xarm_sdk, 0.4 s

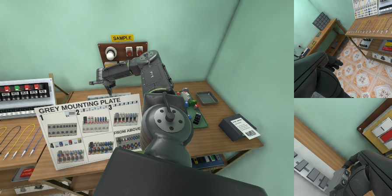R 485 -615 892, -1 1 -100, 36 -93 -1, 31, tips 13 9 104, 14 68 105, 6 38 53, -9 36 47, -18 35 42. L 507 257 1162, 0 0 -100, -100 0 0, 81, tips 13 10 103, 18 -89 104, 3 -90 105, -11 -90 102, -24 -88 86. Base. Head -75 43. Camera 75 -81 1403, 19 -71 -68, -97 -26 0
right.set_servo_cartesian([485.3, -614.9, 892.1, -179.5, 0.1, 20.8])
right.set_gripper_position(325)
right.move_thumb(12.8, 9.4, 104.5)
right.move_index(13.9, 67.8, 105.2)
right.move_middle(5.7, 37.9, 52.9)
right.move_ring(-8.8, 35.7, 46.6)
right.move_little(-18.4, 34.8, 42.4)
left.set_servo_cartesian([507.3, 256.9, 1161.9, 179.9, 0.1, -90.0])
left.set_gripper_position(850)
left.move_thumb(12.6, 10.4, 103.3)
left.move_index(17.7, -89.0, 104.3)
left.move_middle(3.4, -89.5, 105.2)
left.move_ring(-10.5, -90.1, 102.1)
left.move_little(-23.7, -87.9, 85.7)
base.move(0.0, 0.0, 0.0)
head.move(-75.0, 43.0)

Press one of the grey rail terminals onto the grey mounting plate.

right.set_servo_cartesian([509.2, -606.5, 867.1, -180.0, -0.2, 22.3])
right.set_gripper_position(164)
right.move_thumb(15.8, 34.4, 99.5)
right.move_index(15.7, 42.8, 99.1)
right.move_middle(5.7, 37.9, 52.8)
right.move_ring(-9.0, 35.9, 46.4)
right.move_little(-18.1, 34.8, 42.3)
left.set_servo_cartesian([506.7, 256.7, 1162.1, 179.9, 0.0, -90.0])
